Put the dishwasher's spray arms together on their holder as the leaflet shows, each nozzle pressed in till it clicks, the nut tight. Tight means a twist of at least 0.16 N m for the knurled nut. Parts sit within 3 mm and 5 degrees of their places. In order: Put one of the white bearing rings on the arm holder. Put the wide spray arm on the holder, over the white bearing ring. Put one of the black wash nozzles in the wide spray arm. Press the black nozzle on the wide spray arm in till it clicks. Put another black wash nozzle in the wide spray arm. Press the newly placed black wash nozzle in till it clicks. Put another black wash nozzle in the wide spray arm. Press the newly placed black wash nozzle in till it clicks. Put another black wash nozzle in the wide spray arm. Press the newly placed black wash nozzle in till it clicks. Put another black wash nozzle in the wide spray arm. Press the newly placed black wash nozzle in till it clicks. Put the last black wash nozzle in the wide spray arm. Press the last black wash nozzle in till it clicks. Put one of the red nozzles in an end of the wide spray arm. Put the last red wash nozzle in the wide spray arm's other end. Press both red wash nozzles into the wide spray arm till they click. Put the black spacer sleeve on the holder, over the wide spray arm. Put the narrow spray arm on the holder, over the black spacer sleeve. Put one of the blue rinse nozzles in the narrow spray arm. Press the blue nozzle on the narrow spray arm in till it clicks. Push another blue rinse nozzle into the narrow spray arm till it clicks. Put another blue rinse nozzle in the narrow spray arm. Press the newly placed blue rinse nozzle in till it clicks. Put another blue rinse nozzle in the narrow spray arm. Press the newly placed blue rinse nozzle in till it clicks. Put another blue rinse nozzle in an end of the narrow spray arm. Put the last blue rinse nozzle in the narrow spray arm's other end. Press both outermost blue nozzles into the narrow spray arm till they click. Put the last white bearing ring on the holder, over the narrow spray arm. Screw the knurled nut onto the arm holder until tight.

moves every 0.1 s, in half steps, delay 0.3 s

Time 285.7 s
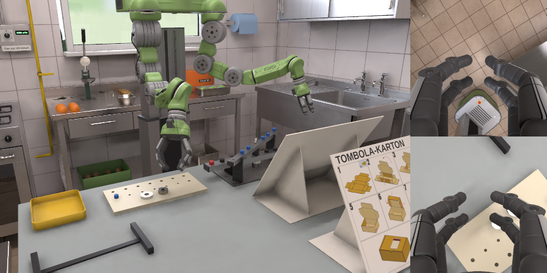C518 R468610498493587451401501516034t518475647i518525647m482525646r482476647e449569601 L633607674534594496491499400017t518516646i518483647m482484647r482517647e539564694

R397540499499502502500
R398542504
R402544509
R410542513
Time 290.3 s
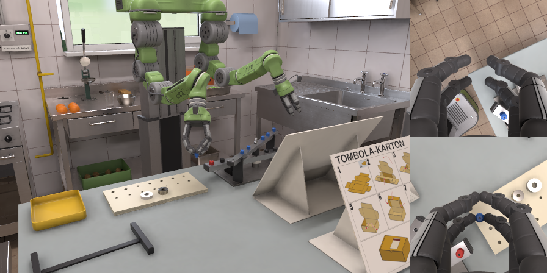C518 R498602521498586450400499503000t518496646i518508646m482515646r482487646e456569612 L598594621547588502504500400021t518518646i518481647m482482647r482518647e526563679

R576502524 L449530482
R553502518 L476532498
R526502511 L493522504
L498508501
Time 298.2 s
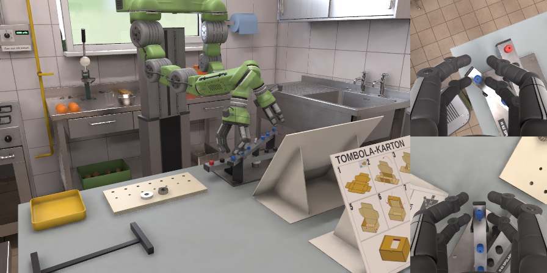C518 R522605523483595474415500553026t518479646i518521647m482521647r482479646e479554594 L580602609550586504508500400021t518518646i518481647m482482647r482518647e521566677

R499510502501498498500
R499504502
hold
hold
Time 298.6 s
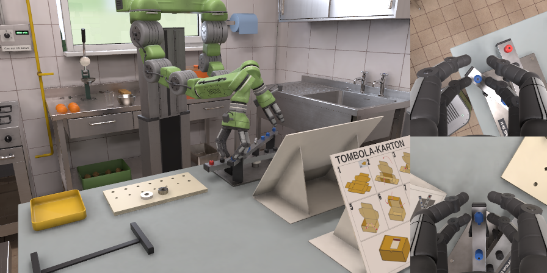C518 R522609523484595474414500551026t518479646i518521647m482521647r482479646e478556595 L580602609550586504508500400021t518518646i518481647m482482647r482518647e521566677

hold
Rt500504500i500495500m500495500r500504500
hold
Rt500504500i500495500m500495500r500505500
Rt500504500i500495500m500495500r500505500
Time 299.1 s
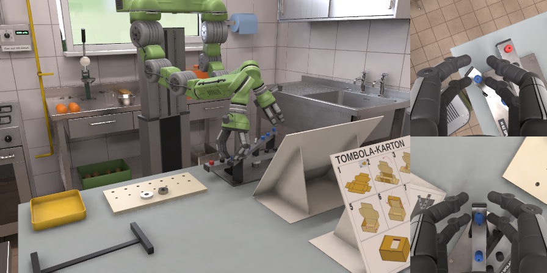C518 R522610523485595473414501551024t518480646i518520647m482520647r482480646e478556595 L580602609550586504508500400021t518518646i518481647m482482647r482518647e521566677

Rt500504500i500495500m500495500r500505500
Rt500504500i500495500m500498500r500505500
Rt500504500i500495500m500500499r500499500
Rt500504500i500495500m500500499r500499500
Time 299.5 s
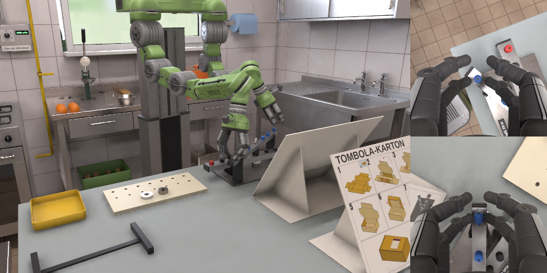C518 R522610523485595473414501551012t518486646i518513647m482515647r482485647e478556595 L580602609550586504508500400021t518518646i518481647m482482647r482518647e521566677

Rt500504501i500494500
Rt500504501i500495500
Rt500505500r500501500
Rt500502499i500496498m500496499r500505499
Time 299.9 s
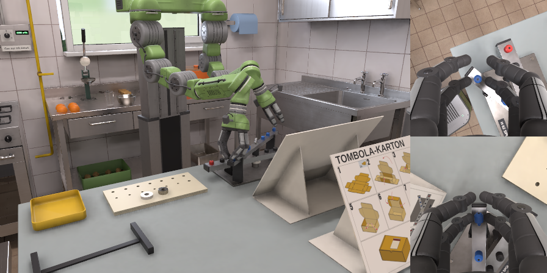C518 R522610523485595473414501551001t518490647i518508647m482515647r482485647e478556595 L580602609550586504508500400021t518518646i518481647m482482647r482518647e521566677

Rt500505497i500491496m500491497r500510497
Rt500502498i500495497m500495498r500506498
Rm500495498
Ri500496498
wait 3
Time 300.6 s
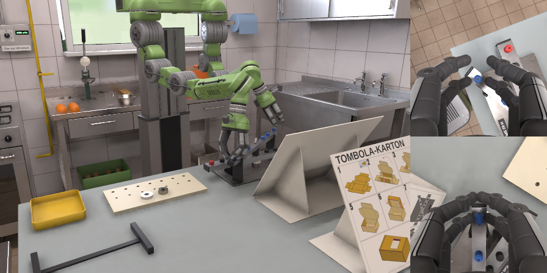C518 R522610523485595473414501551000t518492646i518505646m482515647r482486647e478556595 L580602609550586504508500400021t518518646i518481647m482482647r482518647e521566677

R498496501
R498494501
R498492501
R499492502r500505498
R499490502
R499486502
R497484503
R497482503
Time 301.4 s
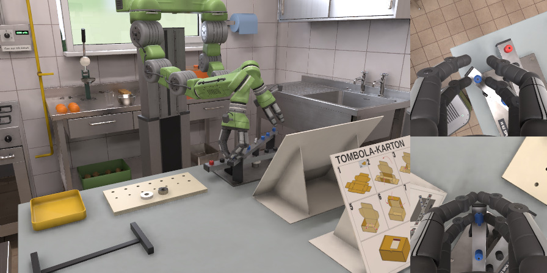C518 R522608523485595473414501551000t518492646i518505646m482514646r482487647e478556595 L580602609550586504508500400021t518518646i518481647m482482647r482518647e521566677

R498484501
R499490502
hold
hold
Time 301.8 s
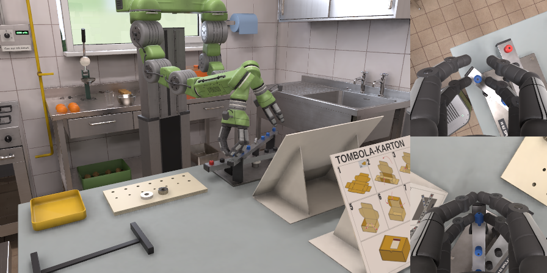C518 R522605523485595473414501551000t518492646i518505646m482514646r482487647e478555595 L580602609550586504508500400021t518518646i518481647m482482647r482518647e521566677

hold
R479494509495502505500
R459492516487502509500e477514531
R435496526473506518500
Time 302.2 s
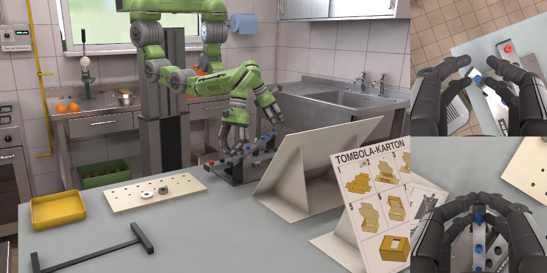C518 R522605523485595473414501551000t518492646i518505646m482514646r482487647e478555595 L580602609550586504508500400021t518518646i518481647m482482647r482518647e521566677

R418500534458510526500
R410510536449512534500i500497498
R410520534448512538500
R413532533448512540500t500502498
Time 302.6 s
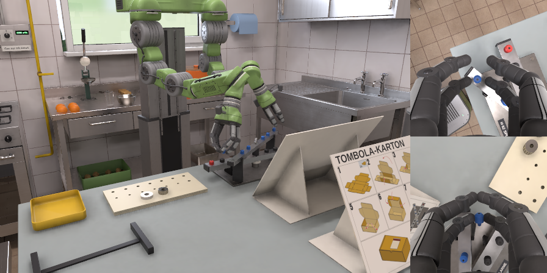C518 R510604527473586457416501554000t518492646i518505646m482514646r482487647e470562606 L580602609550587504509500400021t518518646i518481647m482482647r482518647e521566677

R413540533447512542500t500502499
R413548531450512540500
R415554531455510538500
R420560528463508530500
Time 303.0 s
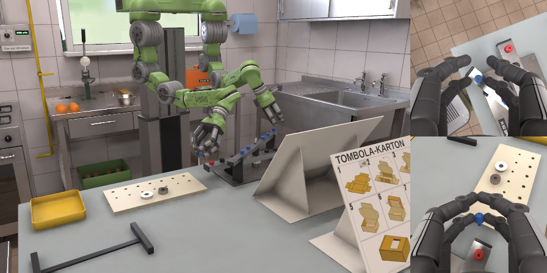C518 R490609533449555434421500561000t518492646i518505646m482514646r482487647e460573620 L580602609550586504508500400021t518518646i518481647m482482647r482518647e522566677

R429562527473506522500
R445548519
R463534513495502505500
R484518506
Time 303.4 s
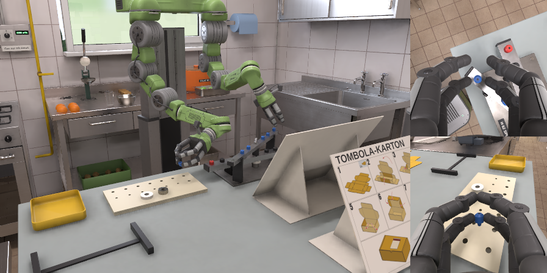C518 R474620538436524427425501566000t518492646i518505646m482514646r482487647e453580626 L580602609550586504508500400021t518518646i518481647m482482647r482518647e522566677

R495506503
R499498502
hold
R499500502i500496499
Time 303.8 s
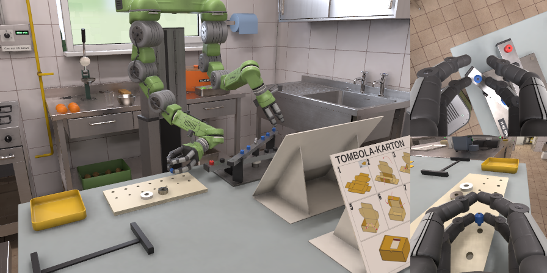C518 R469625540435520427425501566000t518492646i518505646m482514646r482487647e451582627 L580602609550586504508500400021t518518646i518481647m482482647r482518647e522566677

R498506501
R498512501
R498516501
R499516502
R498514501
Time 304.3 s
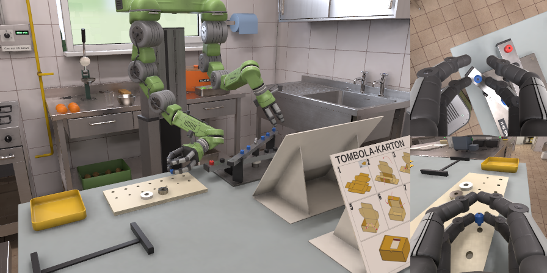C518 R469626540435520427425500566000t518492646i518505646m482514646r482487647e452582626 L580602609550586504508500400021t518518646i518481647m482482647r482518647e522566677

R499510502
R499506502
R499504502
R499504504
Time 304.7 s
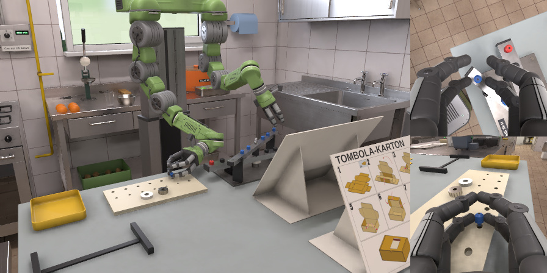C518 R469629540435520427425500566000t518492646i518505646m482514646r482487647e452583626 L580602609550586504508500400021t518518646i518481647m482482647r482518647e522566677

R501504504
R503504505
R503504505
R503504505
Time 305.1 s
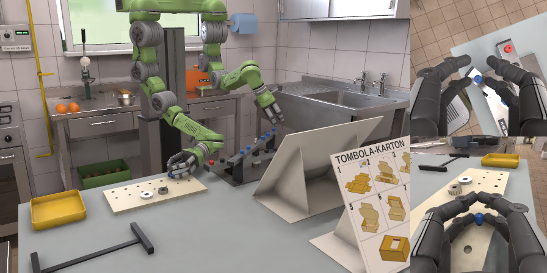C518 R469631540435520427425500566000t518492646i518505646m482514646r482487647e453583625 L580602609550586504508500400021t518518646i518481647m482482647r482518647e522566677

R503504505
R501502504
hold
hold
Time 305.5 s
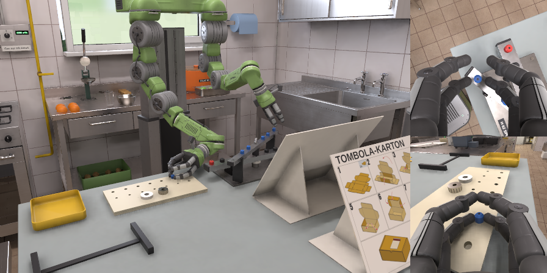C518 R470632541435520427425501566000t518492646i518505646m482514646r482487647e454583625 L580602609550586504508500400021t518518646i518481647m482482647r482518647e522566677

hold
Rt500500499i500499499m500496499r500503499
Rt500493500i500507500m500502499r500497499
Rt500486500i500517500m500508500r500491500
Rt500485501i500519501m500510500r500489500
Ri500513501m500510501r500489501
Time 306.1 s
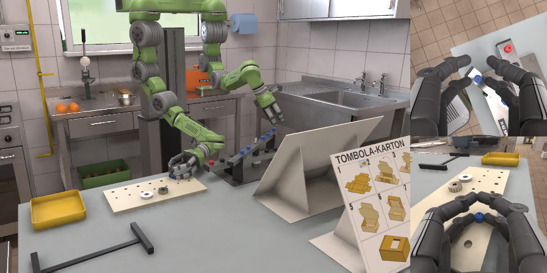C518 R470632541435520427425501566000t518491646i518505646m482514646r482487647e454583625 L580602609550586504508500400021t518518646i518481647m482482647r482518647e522566677

Rt500496500m500509501r500491501
Ri500502500m500507501
R498498501m500506501r500495500
R498486501505500497500
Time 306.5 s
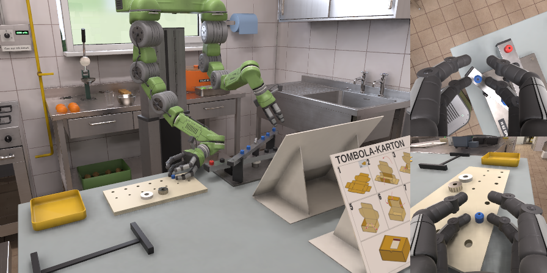C518 R470632541435520427425501566030t518476647i518522647m482521646r482478646e454583625 L580602609550586504508500400021t518518646i518481647m482482647r482518647e522566677

R496472501508500492500r500498500
R494472498522502481500m500499500r500502500
R491484495535504468500m500497500r500503500
R489490493546506459500m500496500r500503500
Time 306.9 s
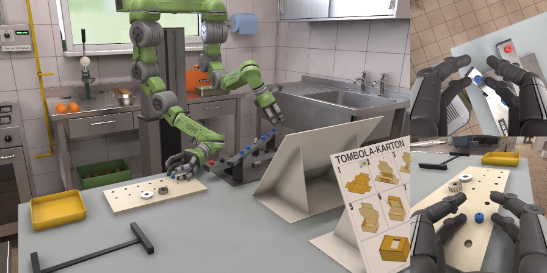C518 R470631541435522427425500566033t518475646i518524647m482528647r482472647e453583626 L580602609550586504508500400021t518518646i518481647m482482647r482518647e522566677

R488492491549506455500r500502500
R489492489547504455500
R488494491545504456500
R490496491536504466500
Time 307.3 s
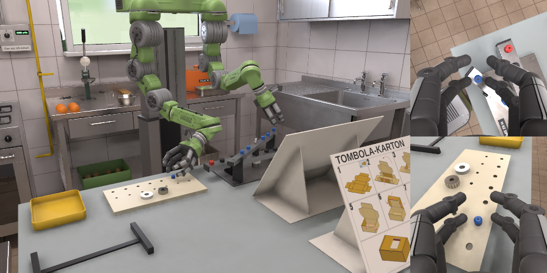C518 R468628540443556440427500569033t518475646i518524647m482525647r482474646e446579628 L580602609550586504508500400021t518518646i518481647m482482647r482518647e522566677

R492498492523502477500
R495498497512502487500
hold
hold
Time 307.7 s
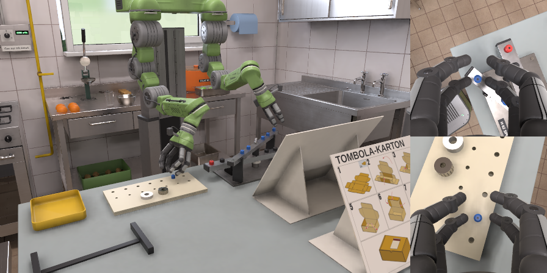C518 R467628538462584462429500570033t518475646i518524647m482525647r482475646e445576624 L580602609550586504508500400021t518518646i518481647m482482647r482518647e522566677

hold
hold
hold
R498502501
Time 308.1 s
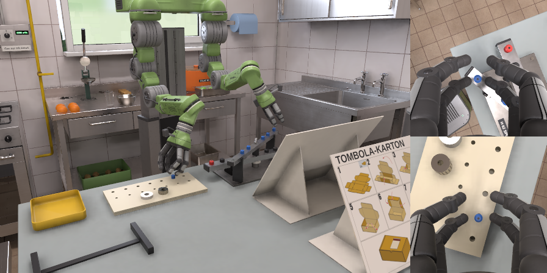C518 R466628538465587465429500571033t518475646i518524647m482525647r482475646e445576624 L580602609550586504508500400021t518518646i518481647m482482647r482518647e522566677

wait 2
R499498504
hold
R499500502t500502500i500497500m500496500r500502500
R501508502t500504500i500495500m500494500r500505500
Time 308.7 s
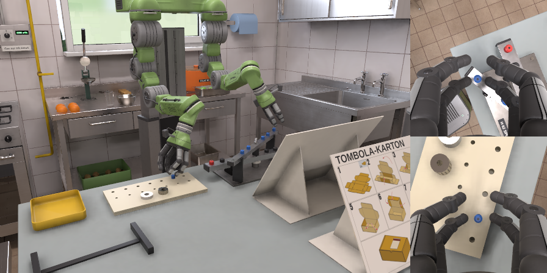C518 R466628538465587465429500571033t518475646i518524647m482525647r482475646e445576624 L580602609550586504508500400021t518518646i518481647m482482647r482518647e522566677

R503516505t500504500i500495500m500494500
R503516505t500504500i500495500m500494500r500505500
R503510503t500504500i500495500m500494500r500505500
R501504502t500504500i500495500m500494500r500505500
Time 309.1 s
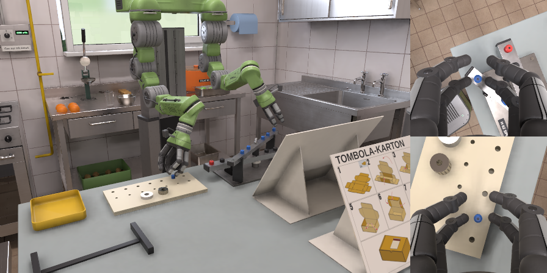C518 R466629538465587465429500571029t518477646i518522647m482522647r482477646e445576624 L580602609550586504508500400021t518518646i518481647m482482647r482518647e522566677

Rt500504500i500495500m500494500r500505500
Rt500504500i500495500m500494500r500505500
R499500502t500504500i500494500m500499499r500500501
R499502502t500504500i500494500m500499499r500499500
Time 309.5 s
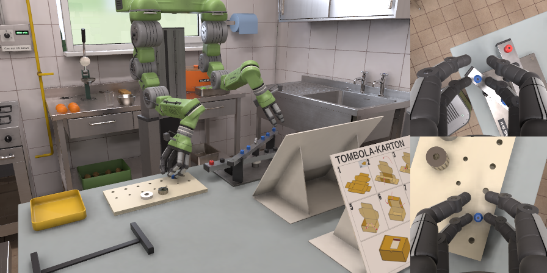C518 R467632538465587465429500571016t518483646i518515647m482514647r482484646e445577624 L580602609550586504508500400021t518518646i518481647m482482647r482518647e522566677

Rt500504500i500494500r500500499
R499502502t500504500i500494499
R499502502t500504501i500496500
Rt500504500i500498500
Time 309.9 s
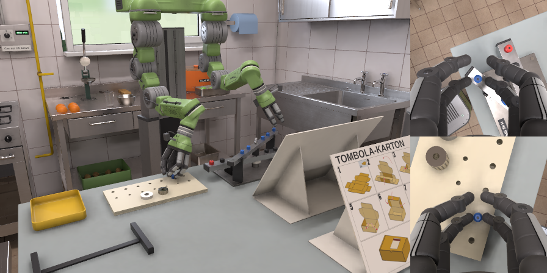C518 R467632538465587465429500571005t518488646i518509647m482513647r482484647e445577624 L580602609550586504508500400021t518518646i518481647m482482647r482518647e522566677

hold
Rt500507496i500489494m500489495r500511496
R499496502t500509495i500485492m500485494r500514495
R499480502t500502498i500494497m500495498r500505498
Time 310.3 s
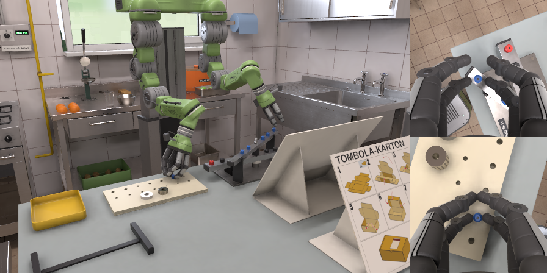C518 R467632538465587465429500571000t518492647i518506647m482513647r482483647e445577624 L580602609550586504508500400021t518518646i518481647m482482647r482518647e522566677

R502460501500498500500t500502499i500495498r500504499
R513440497500492500500t500502499i500496498
R527428493499484502500t500502499
R547422488499474502500
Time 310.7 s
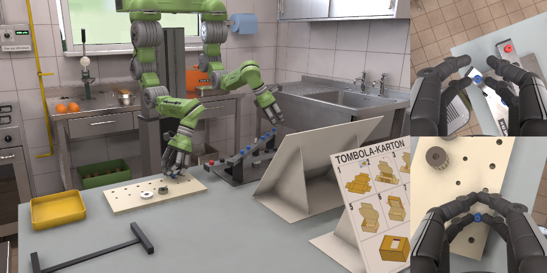C518 R467630538465587465429500571000t518492646i518504646m482511646r482485646e445576624 L580602609550586504508500400021t518518646i518481647m482482647r482518647e522566677

R564424484500466500500
R581432484500460500500
R587444484500456500500
R593456485500456500500
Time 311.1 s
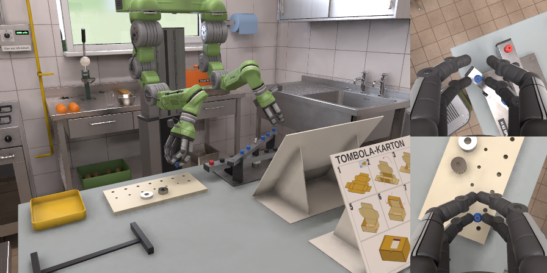C518 R473617536469587461422500562000t518492646i518505646m482511646r482484646e447572623 L580602609550586504508500400021t518518646i518481647m482482647r482518647e522566677

R597464485501458498500
R601474487501458498500
R603482488499460498500
R600494491498466499500
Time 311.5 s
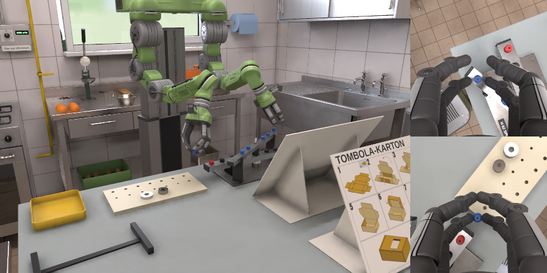C518 R494604532483587453405499532000t518492646i518504646m482511646r482484646e455567617 L580602609550586504508500400021t518518646i518481647m482482647r482518647e522566677

R591504493501472498500
R571510496501482498500
R548510500
R522506502499498498500
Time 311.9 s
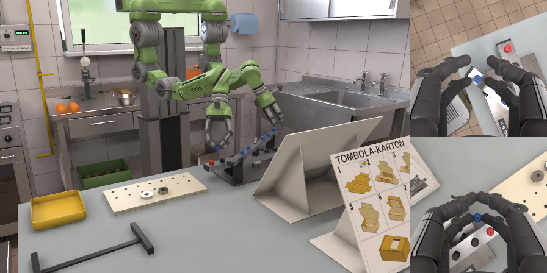C518 R513601529495587450400499508000t518492646i518504646m482511646r482484646e462565612 L580602609550586504508500400021t518518646i518481647m482482647r482518647e521566677

hold
Rt500502499
hold
R498500501
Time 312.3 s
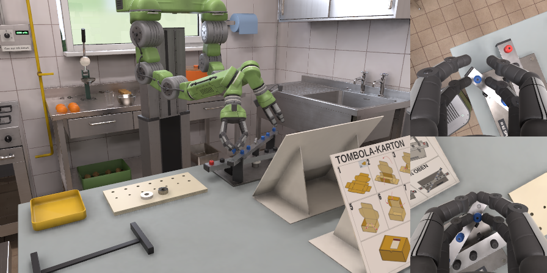C518 R525603529499587450400499500000t518492646i518504646m482511646r482484646e468563610 L580602609550586504508500400021t518518646i518481647m482482647r482518647e521566677

hold
R499502496
R498504485
R495506480
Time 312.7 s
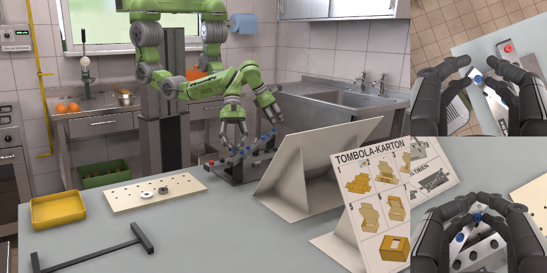C518 R525603529500587450400500500000t518491646i518504646m482511646r482484646e468564610 L580602609550586504508500400021t518518646i518481647m482482647r482518647e521566677

R494510482
R495510488
R497510495
R498508499
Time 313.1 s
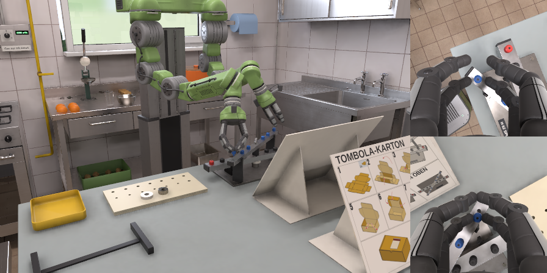C518 R525604525500587450400500500000t518491646i518504646m482511646r482484646e468564608 L580602609550586504508500400021t518518646i518481647m482482647r482518647e521566677

R499508502
R499506504
R499506504
R498506501
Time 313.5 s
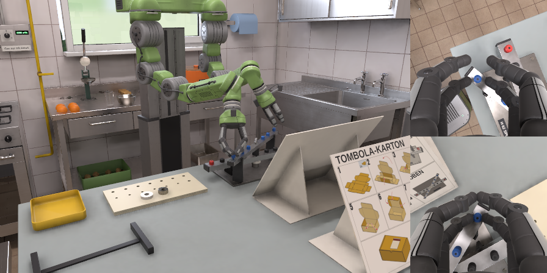C518 R524607524500587450400500500000t518491646i518504646m482511646r482484646e468564607 L580602609550586504508500400021t518518646i518481647m482482647r482518647e521566677

hold
hold
Ri500497499
hold
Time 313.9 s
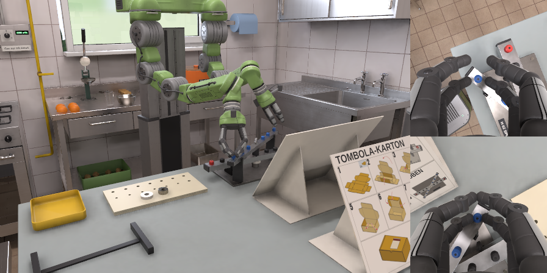C518 R524607524500587450400500500000t518491646i518504646m482511646r482484646e468564607 L580602609550586504508500400021t518518646i518481647m482482647r482518647e521566677

Rt500491500i500509500m500486493r500515494
hold
Ri500509500
Ri500507501
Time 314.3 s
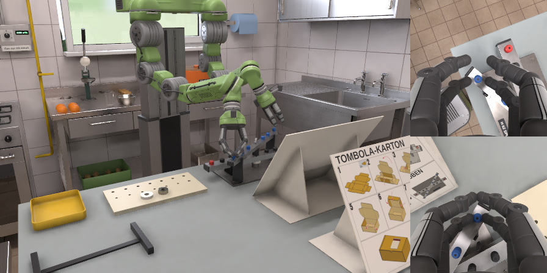C518 R524607524500587450400500500000t518491646i518505646m482511646r482484646e468564607 L580602609550586504508500400021t518518646i518481647m482482647r482518647e522566677

Rt500501501m500487495
hold
Rt500501500
hold
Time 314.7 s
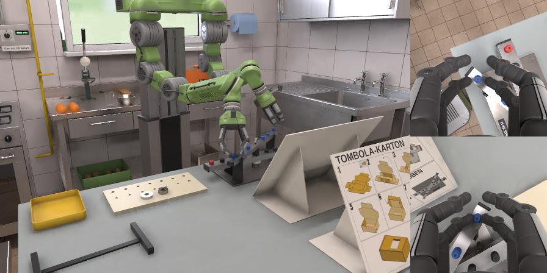C518 R524608524500587450400500500016t518483646i518515646m482510645r482485646e468564607 L580602609550586504508500400021t518518646i518481647m482482647r482518647e521566677

hold
hold
R498506501
R498510501
R498514501
